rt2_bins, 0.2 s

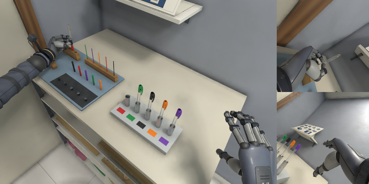R 542 -253 179, 68 60 -42, 31 28 91, 96, tips 15 -12 123, 21 106 124, 4 106 125, -13 107 122, -28 104 102. L 626 509 115, 97 -26 0, -26 -97 5, 0, tips 18 -36 106, 19 -53 108, 7 -45 64, -10 -42 58, -22 -41 52. Base. Camera 214 -183 553, 58 38 -72, 61 -79 8

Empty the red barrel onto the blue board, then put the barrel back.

0 128 128 128 128 128 128 0 128 128 128 128 128 128 128 128 128 128 128 128 128 128 128 128 128 128 128 128 128 254 128 128 128 128 128 128 128 128 128 128 128 128 128 128 128 128 128 128
